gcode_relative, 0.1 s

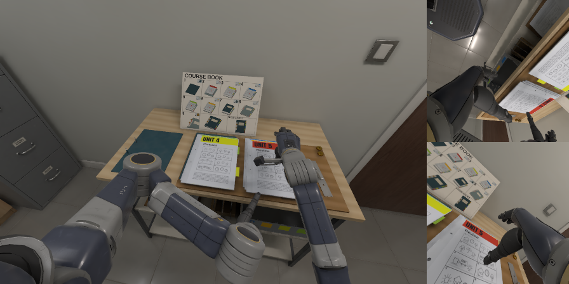R 646 -139 127, 57 -2 -82, 82 4 57, 96, tips 15 -12 123, 21 106 124, 4 106 125, -13 107 122, -28 104 102. L 379 -52 101, 91 -32 -26, 24 -9 97, 96, tips 15 12 123, 21 -106 124, 4 -106 125, -13 -107 122, -28 -104 102. Base. Camera 116 15 593, 73 14 -66, 19 -98 0

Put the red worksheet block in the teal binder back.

T1 G91 G1 X0.0 Y0.0 Z0.0 A0.0 B0.0 C0.0 S84.0
T1 M100 (thumb) 1.0 6.0 1.0
T1 M100 (ring) -1.0 -9.0 2.0
T1 M100 (little) -2.0 -2.0 1.0
